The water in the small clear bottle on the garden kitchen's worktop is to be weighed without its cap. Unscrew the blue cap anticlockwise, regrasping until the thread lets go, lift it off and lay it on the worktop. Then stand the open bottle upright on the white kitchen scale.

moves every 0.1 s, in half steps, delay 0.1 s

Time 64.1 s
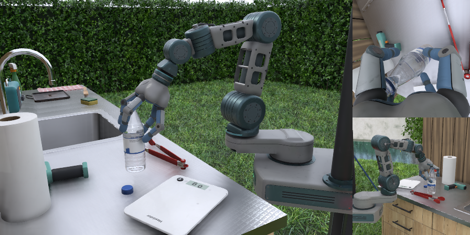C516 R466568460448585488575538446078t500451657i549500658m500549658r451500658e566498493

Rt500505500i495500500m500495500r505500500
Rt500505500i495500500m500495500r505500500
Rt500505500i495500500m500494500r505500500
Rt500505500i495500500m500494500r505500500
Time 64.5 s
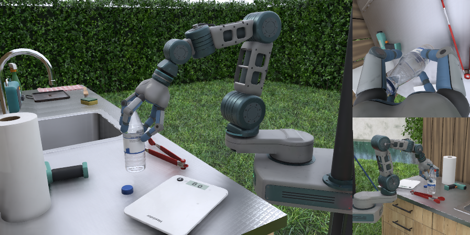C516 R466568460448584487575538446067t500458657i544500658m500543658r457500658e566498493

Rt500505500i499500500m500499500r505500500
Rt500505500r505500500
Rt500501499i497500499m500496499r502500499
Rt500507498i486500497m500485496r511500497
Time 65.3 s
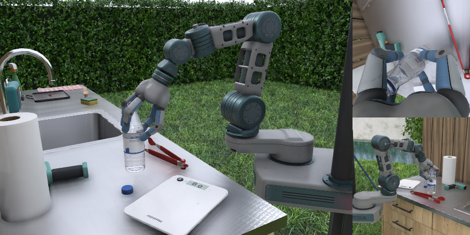C516 R466568460448585487575538446060t500462657i541500657m500541658r461500657e566498493

R502486498i473500490
R502470496
R506452490
R515446475500492500500
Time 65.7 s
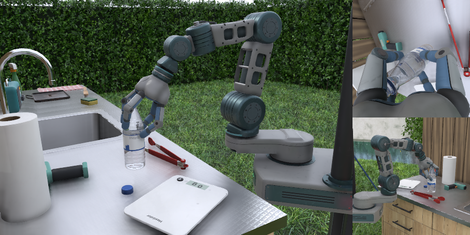C516 R467564460448585488575538446060t500462657i541500657m500541658r461500657e567498493

R528456453500482500500
R539474432500474500500
R548490414500466500500
R553500409498462500500
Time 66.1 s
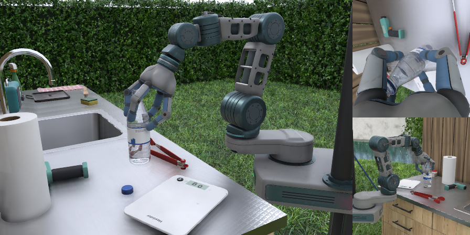C516 R475557446451585479583538460060t500462657i541500657m500541658r461500657e570499494

R555502409498460500500
R555500409500460500500
R555498407500460500500
R555500407498462500500
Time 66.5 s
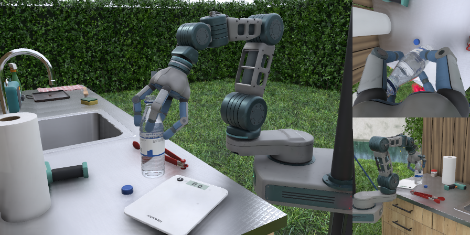C516 R486557425459585466591538486060t500462657i541500657m500541658r461500657e568499494

R552500413498464500500
R546500422500468500500
R537502436500474500500
R526506455498484500500
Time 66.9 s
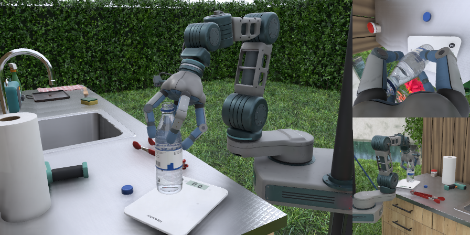C516 R495558410467585458592538505060t500462657i541500657m500541658r461500657e565498491

R515510475498492500500
R506508490
R502502498
hold
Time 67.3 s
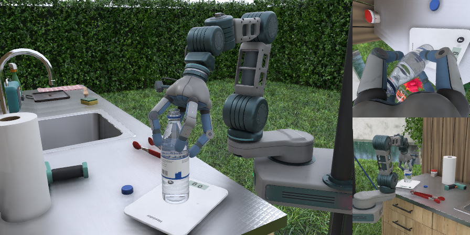C516 R498560405470584456592538510060t500462657i541500657m500541658r461500657e564498489

hold
hold
hold
hold
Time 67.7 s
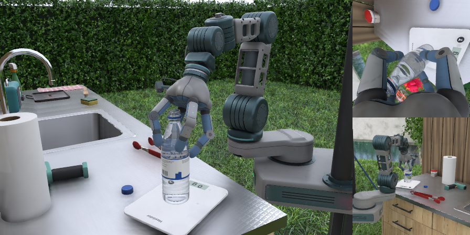C516 R498560405470584456592538510060t500462657i541500657m500541658r461500657e564498489

hold
hold
R502500500
R502504500
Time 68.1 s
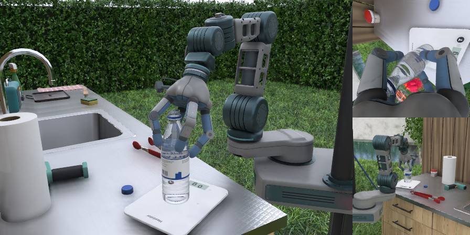C516 R498560405470584456592538510060t500462657i541500657m500541658r461500657e564498489

R502510500
R500512502
R500510502
R500508502t500513496i479500493m500478493r520500493
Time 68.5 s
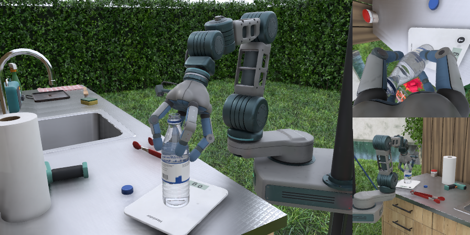C516 R498563405470584456592538510060t500462657i541500657m500541658r461500657e563498489

R502504500t500504499i493500498m500492498r507500498
Rt500499500i501500500m500501500r499500500
Rt500497500i503500500m500503500r497500500
Rt500495500i505500500m500505500r495500500
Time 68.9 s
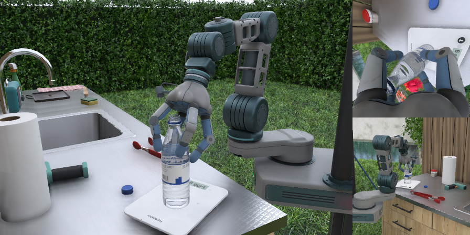C516 R498563405470584455592538510065t500459657i543500658m500543658r459500657e563498489

Rt500483500i517500500m500517500r482500500
Rt500478500i519500500m500519500r478500500
Rt500484500i514500500m500515500r484500500
Rt500493500m500507500
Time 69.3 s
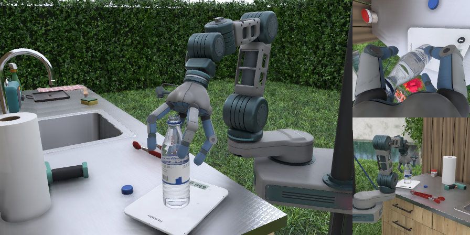C516 R498564405470584456592538510098t500441657i558500658m500558658r442500658e563498489

hold
hold
hold
R504492506
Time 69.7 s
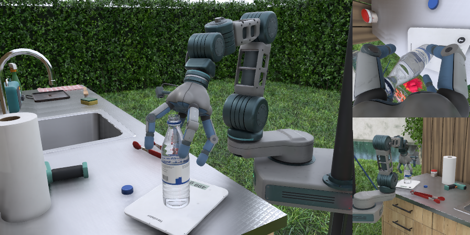C516 R498564405470584456592538510105t500438657i561500658m500562658r439500657e563498489

R507482514
R517466525
R524452535t500494500i506500500m500506500r494500500
R530442546t500490500i511500500m500511500r489500500
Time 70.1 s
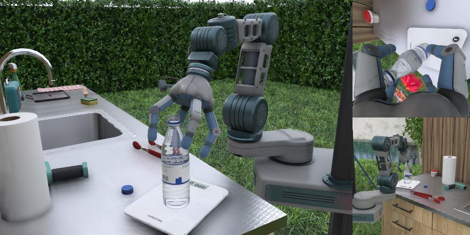C516 R501559408470584455592538510105t500438657i561500658m500562658r439500657e566499492

R533436552
R539430558
R543428562t500498500
R539434558
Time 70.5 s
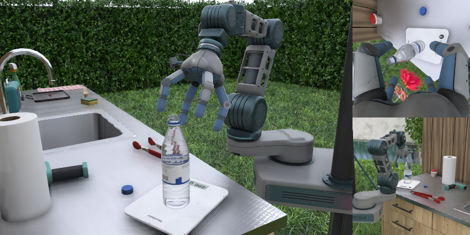C516 R510543421469584455592539510125t500428657i572500658m500572658r428500658e574504504

R532444550
R522462533
R515476521
hold
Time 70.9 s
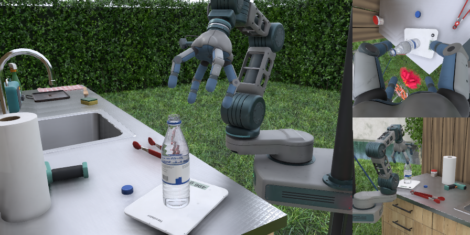C516 R515534429469584455592539510126t500428657i572500658m500572658r428500658e576506510

R502496502
hold
hold
hold
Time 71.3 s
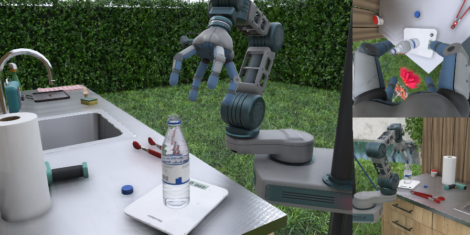C516 R515533429470584456592538510126t500428657i572500658m500572658r428500658e576505510

hold
hold
hold
hold
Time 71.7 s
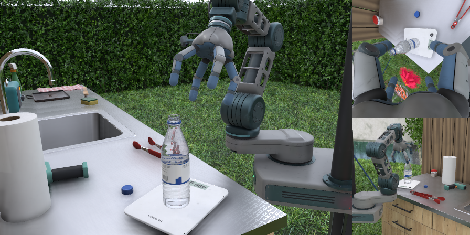C516 R515533429470584456592538510126t500428657i572500658m500572658r428500658e576505510

hold
hold
hold
hold
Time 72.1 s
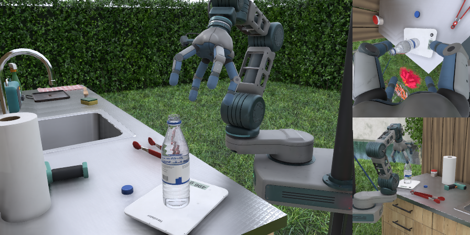C516 R515533429470584456592538510126t500428657i572500658m500572658r428500658e576505510

hold
hold
hold
hold
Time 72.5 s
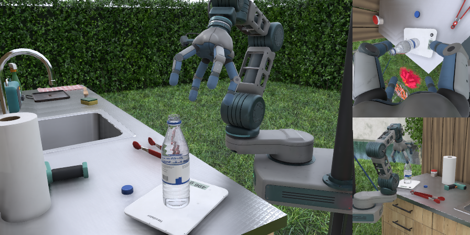C516 R515533429470584456592538510126t500428657i572500658m500572658r428500658e576505510

done
